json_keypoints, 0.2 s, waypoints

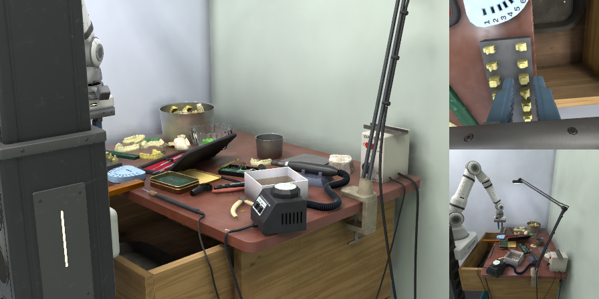R 312 -284 56, 0 0 -100, -8 100 0, 22. Base. Camera -1097 339 469, 78 -56 -27, -58 -81 -2
{"arm": {"points": [311.4, -283.8, 176.0, 313.2, -304.4, 56.0, 310.0, -262.9, 56.0]}, "base": [0.0, 0.0, 0.000]}

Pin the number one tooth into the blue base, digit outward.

{"arm": {"points": [311.1, -284.1, 176.4, 313.1, -304.4, 56.4, 310.0, -263.0, 56.5]}}
